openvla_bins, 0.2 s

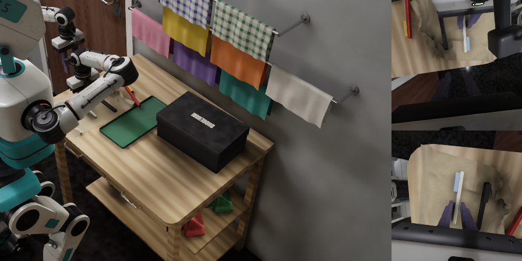R -462 -101 2150, -7 71 70, 73 -44 52, 24. L -533 -268 2195, -7 71 70, -69 47 -54, 39. Base. Camera 1480, 7 -71 -70

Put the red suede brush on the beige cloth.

129 117 117 128 128 128 48 128 128 128 128 128 128 77 128 128 128
